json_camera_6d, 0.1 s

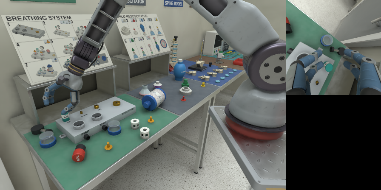R -337 42 707, -49 86 15, -87 -49 -5, 56, tips 18 -36 147, 18 36 147, -18 36 147, -18 -36 146. Base. Camera 472, 0 -91 -42
{"arm": {"position": [-0.337, 0.042, 0.707], "rotation": [-0.026, 0.152, -0.988, -0.870, -0.490, -0.052], "gripper": 0.056, "thumb": [0.018, -0.036, 0.147], "index": [0.018, 0.036, 0.147], "middle": [-0.018, 0.036, 0.147], "ring": [-0.018, -0.036, 0.146]}, "base": [0.000, 0.000, 0.000]}

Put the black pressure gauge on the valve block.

{"arm": {"position": [-0.360, 0.049, 0.702], "rotation": [0.154, 0.368, -0.917, -0.897, -0.338, -0.287], "gripper": 0.056, "thumb": [0.018, -0.036, 0.147], "index": [0.018, 0.036, 0.147], "middle": [-0.018, 0.036, 0.147], "ring": [-0.018, -0.036, 0.146]}, "base": [0.000, 0.000, 0.000]}
